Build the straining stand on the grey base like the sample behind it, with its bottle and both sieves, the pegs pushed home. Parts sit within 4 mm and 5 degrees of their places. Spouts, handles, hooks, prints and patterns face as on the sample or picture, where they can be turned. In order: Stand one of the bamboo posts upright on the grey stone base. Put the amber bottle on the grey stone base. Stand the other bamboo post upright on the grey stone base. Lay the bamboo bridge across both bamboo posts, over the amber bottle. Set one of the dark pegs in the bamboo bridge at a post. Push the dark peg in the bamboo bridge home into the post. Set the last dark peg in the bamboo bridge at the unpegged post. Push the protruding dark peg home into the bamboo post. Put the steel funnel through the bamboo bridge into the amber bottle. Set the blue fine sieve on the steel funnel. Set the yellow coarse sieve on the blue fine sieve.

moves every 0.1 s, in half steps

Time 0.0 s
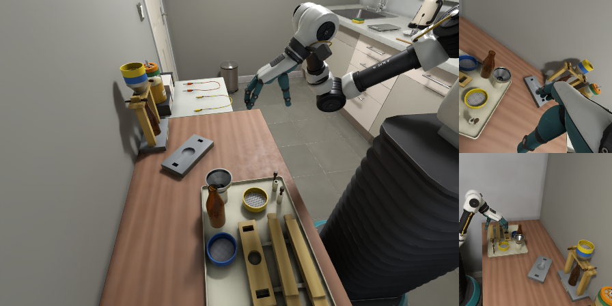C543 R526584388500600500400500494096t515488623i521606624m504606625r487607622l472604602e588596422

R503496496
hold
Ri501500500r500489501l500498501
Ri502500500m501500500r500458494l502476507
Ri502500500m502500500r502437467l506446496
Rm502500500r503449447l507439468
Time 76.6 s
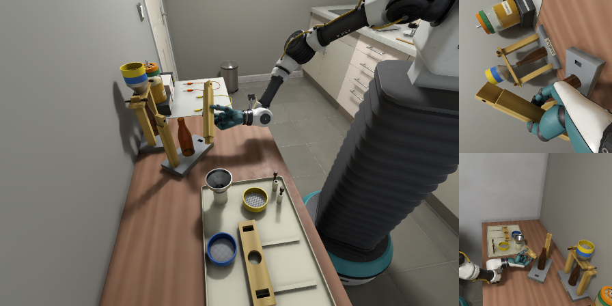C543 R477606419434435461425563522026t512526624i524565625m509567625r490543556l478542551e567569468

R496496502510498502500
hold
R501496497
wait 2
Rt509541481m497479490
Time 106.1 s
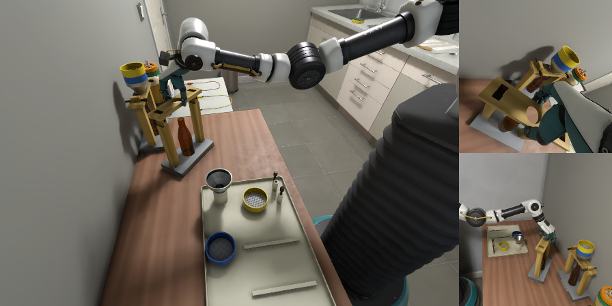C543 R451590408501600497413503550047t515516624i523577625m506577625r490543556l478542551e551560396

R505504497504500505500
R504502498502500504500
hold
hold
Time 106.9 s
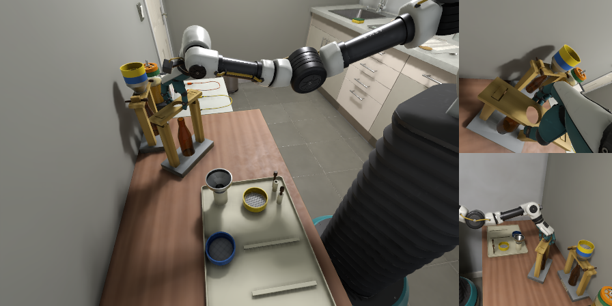C543 R451594408499600499413500550047t515516624i523577625m506577625r490543556l478542551e552563397

R504520503501500502500
R503518501
R504514500
R504504500
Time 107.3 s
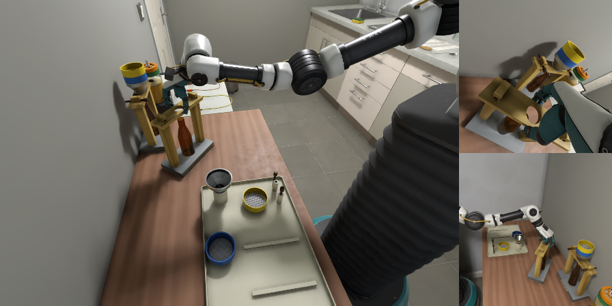C543 R451598408498600499413499550047t515516624i523577625m506577626r490543556l478542551e553565397

R504498500
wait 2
Rt501523495i500488498m500488497
Rt500501500i500499500m500499500
Rt500498500i500502500m500502500
Rt500497500i499505500m500504500
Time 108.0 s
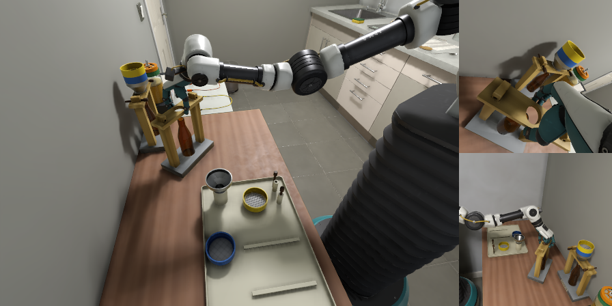C543 R451598409498600499413499550051t515513624i523578626m506578626r490543556l478542551e553565397

Rt500490499i500511500m500510500r500499502l500499501
Rt500488500i500513500m500513500r501497503l501498505
Rt500493500i501506500m500507500r500498506l500499503
Rt500499500r500499504l501498505
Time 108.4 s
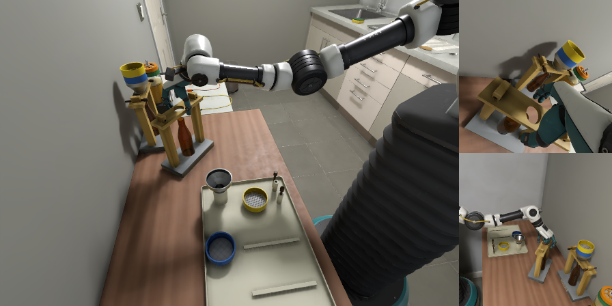C543 R451598409498600499413499550073t515502624i523590626m506590626r490540559l478541554e553565397

Rt500502500l500500503
Rt500502500i500499500m500499500r500500502
Rr500500502l500500502
Rr500500502
Rr500500502
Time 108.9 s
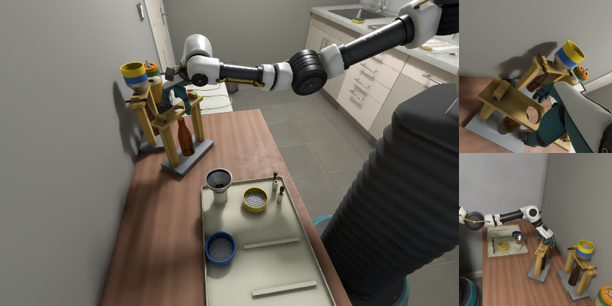C543 R451598409498600499413499550069t515505624i524589626m506589626r490540564l478540558e553565397

R504494498r500500502l501500501
R504484498r500500502
R504470498l501499501
R504458500
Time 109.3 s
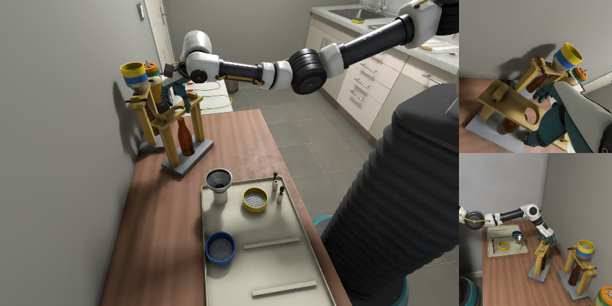C543 R451595408498600499413499550069t515505624i524589626m506589626r490540566l479539559e553564397

R504456500
R504460500
R504468500
R504480500
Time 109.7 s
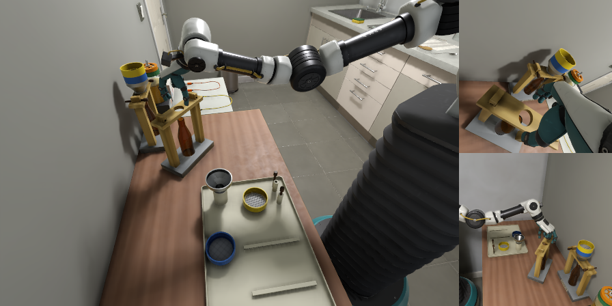C543 R451589409498600499413499550069t515505624i524589626m506589626r490540566l479539560e552562397

R504490500
hold
hold
R515494489502492499500t500512500i500489500m500488499
R524490476504486498500t500513500
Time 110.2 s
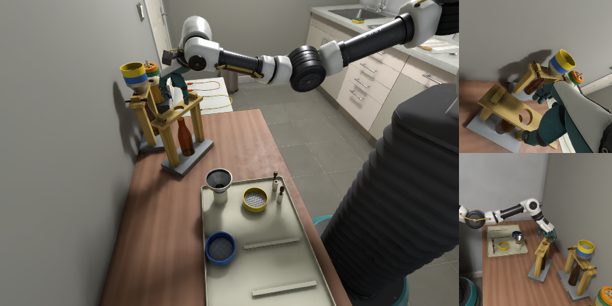C543 R452588407499600500412499547058t515510624i524583626m506583625r490540566l479539560e552562398

R539488460505476497500t500512500i500489500m500488500
R550490450506470495500t500510500i500488500m500489500
R562498444506464495500t500501500i500498500m500499500
R571506440506462495500t501516497i499491498m500492498r500500498l500500498
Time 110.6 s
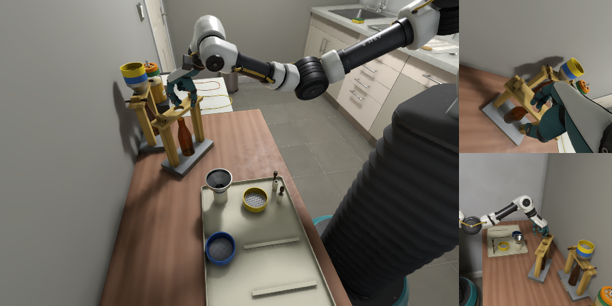C543 R462587398501600504404500528038t515520624i524573626m506573625r490540566l479539560e557571400

R578520441505460496500t500503500i500497500m500497500r500501500l500501500
R585532440502458495500t500502500r500500501l500500501
R589544445502460495500t501507498i500496499m500496499r500501500l500500501
R593550449500460496500t502523493i499488497m500489496r500500497l500500497
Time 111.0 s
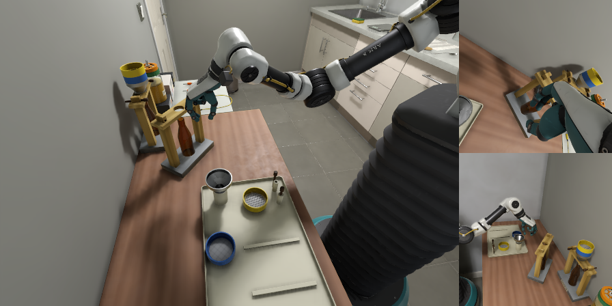C543 R479595387502600508400502501022t516530623i523566625m506567624r490541566l479539560e567582407

R597554452500462496500t500498501i500501500m500501500r500500501l500500499
R598554454498462496500r500500501l500500501
R601554457496464497500r500500502l500500502
R600552459496464497500
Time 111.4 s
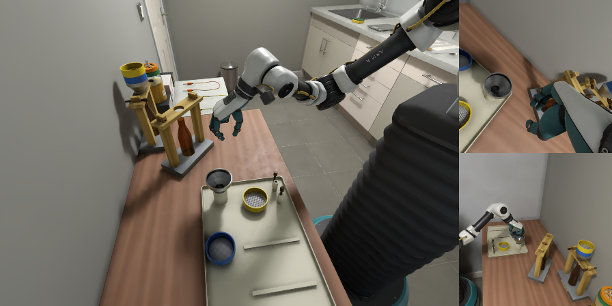C543 R498606378502600507403503476028t515526624i524569625m506569625r490540566l478539560e581591416

R602552463495464498500
R602552463495466498500
R603552465493466499500
R601550466493468499500
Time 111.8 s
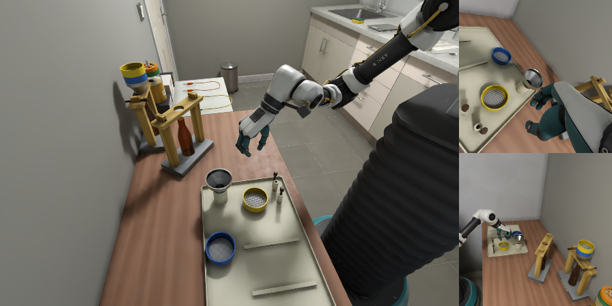C543 R518616371501600504412502453029t515525625i524569625m506569625r490540566l478539560e596596424

R595546471494470501500
R581540475494474501500
R563530479494480501500
R546522485496486500500
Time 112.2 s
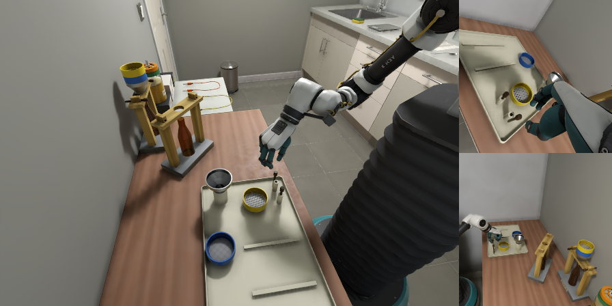C543 R533624367499600500421500439029t515525625i524569625m506569625r490540566l478539560e611599428

R524510491
hold
hold
hold
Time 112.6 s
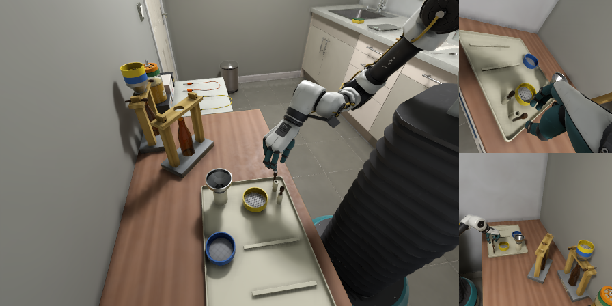C543 R535625366500600500422499438029t515525625i524569625m506569625r490540566l478539560e614599428

hold
hold
R498500496
R496500495500498500500
hold
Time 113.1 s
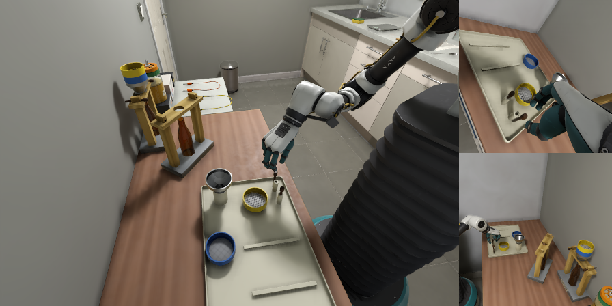C543 R534625366500600500422499437029t515525625i524569625m506569625r490540566l478539560e614599428

hold
hold
R503516496500502500500
R505532496
R505540496
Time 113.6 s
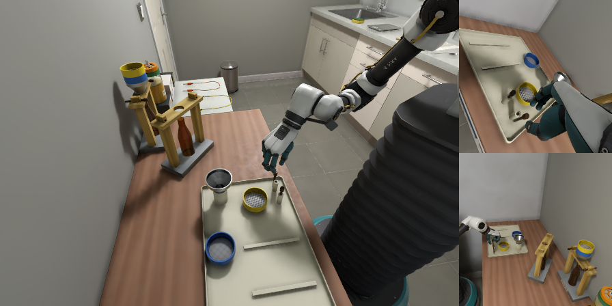C543 R534629366500600499422499438029t515525625i524569625m506569625r490540566l478539560e616600426

R501532497
R499528498
R501522497
R501512497
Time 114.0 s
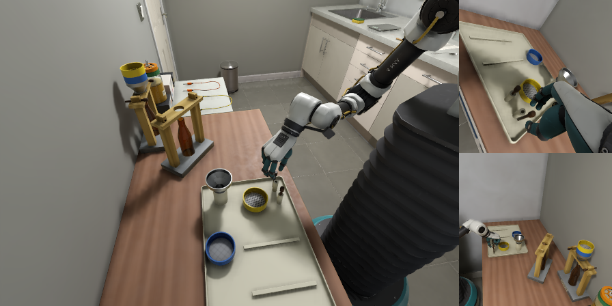C543 R535635366500600499422500438029t515525625i524569625m506569625r490540566l478539560e619602424

hold
hold
Rt500506500i500496500m500496500
hold
Rt500506500i500495500m500496500
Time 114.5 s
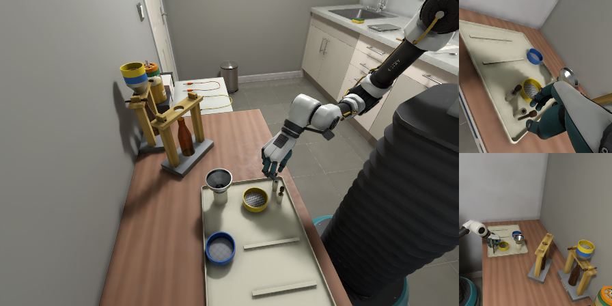C543 R535635366500600500422499438022t515529625i524566625m506566625r490540566l478539560e619602424

Rt500505500i500495500m500496500
Rt500505500i500495500m500496500
Rt500505500i500495500m500496500
Rt500505500i500495500m500496500
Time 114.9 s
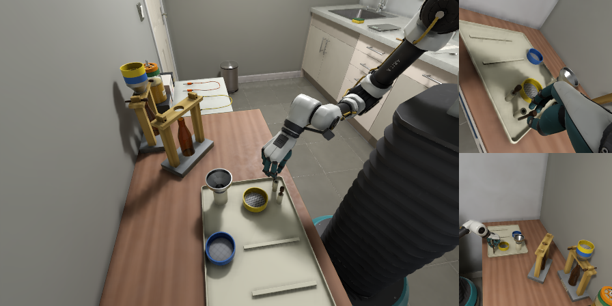C543 R535635366500600500422499438011t515535625i524560625m506562625r490540566l478539560e619602424

Rt500505500i500495500m500496500
Rt500505500i500495500m500496500
Rt500501499i500498500m501500500
Rt500506498i499498499m500499499r500500499l501500499
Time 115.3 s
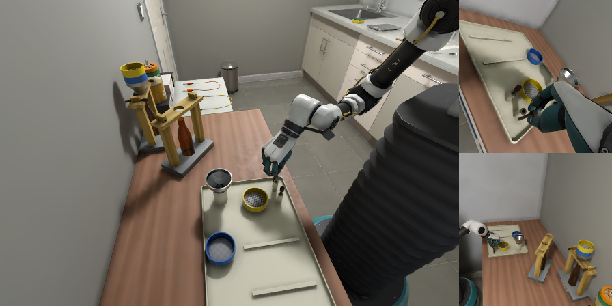C543 R535635366500600500422499438006t515537625i524556626m506559626r490540566l478539560e619602424

Rt501510496i499497498m500497498r500500497l501500497
Rm500496498
Ri499496498m500495498r500500497l501500497
Rr500500497l501500498
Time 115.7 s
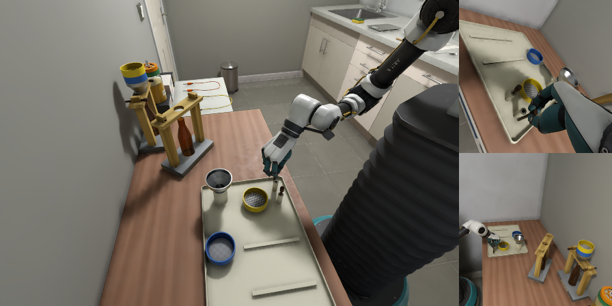C543 R534635366500600500422499438005t515539624i524557625m506560625r490540563l479539557e619602424

Ri499496499l500500498
Rr500500497l500500498
hold
R501488497r500501497l500501498
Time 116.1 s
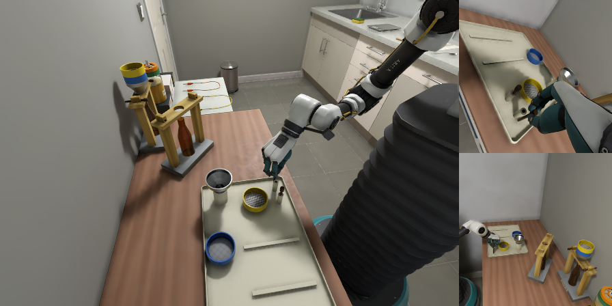C543 R535635366500600500422499438005t515539624i524557625m506560625r490540560l479539554e619602424

R501470497
R499448498
R499434498t501508498r500501498l500501498
R495436498505496502500
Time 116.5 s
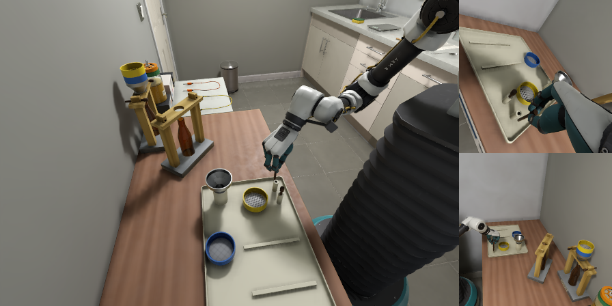C543 R534627366499600499422499438005t515539624i524556625m506560625r490541558l479541552e615600427

R485452501512490503500
R474468501520484506500r499501499l500501499
R465482501526480508500
R461488501529476511500
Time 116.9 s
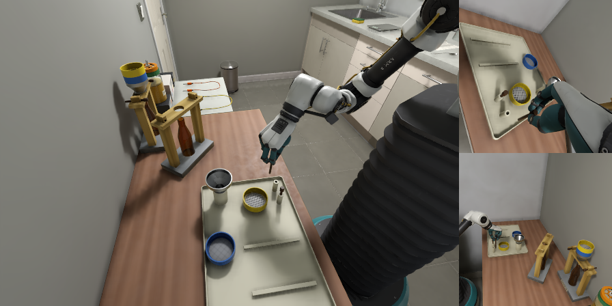C543 R530620367495599511428504431005t515538624i524556625m506559625r490542556l478542551e608601422

R459490502531476510500
R459490502533474509500
R460490504533476509500
R460488504533474509500
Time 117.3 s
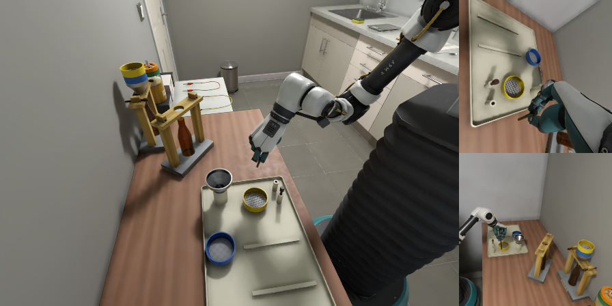C543 R521618368486594531440516422005t515538624i524556625m506559625r490542556l478542551e601603409

R461488503532474507500
R461486503532474507500
R461486503534476506500
R461486503534476506500
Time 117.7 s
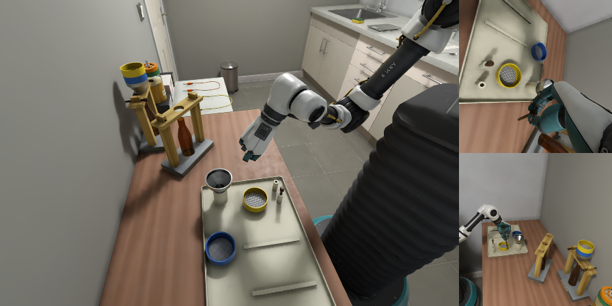C543 R512616370475584548453532418005t515538624i524556625m506559625r490542556l478542551e596603398

R463486502533476504500
R464486504533476504500
R464484504533476504500
R464484504533476504500
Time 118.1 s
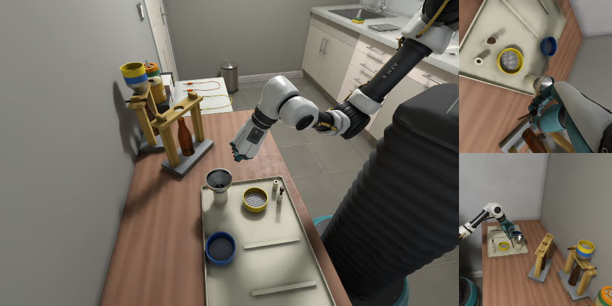C543 R504613371464571560465550420005t515538624i524556625m506559625r490542556l478542551e591601388

R464484504533476504500
R466484503533476504500
R466482503533476504500
R466482503535476504500
